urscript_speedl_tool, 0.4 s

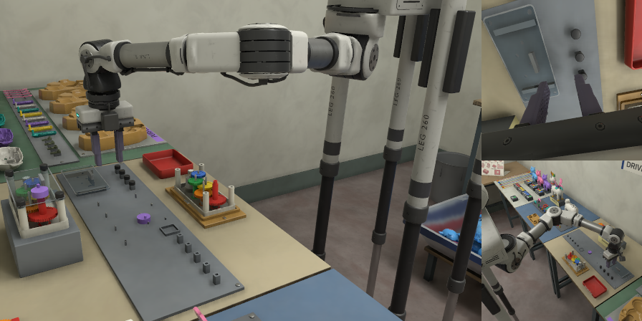R -283 393 962, 0 100 0, 85 0 52, 36. Base. Camera 457, 1 38 93, 100 -3 0

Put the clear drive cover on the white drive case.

speedl(in_tool([0.063, -0.067, 0.039, 0.00, 0.00, 0.00]), a=5)
rq_move(171)
set_base([0.000, 0.000, 0.000])
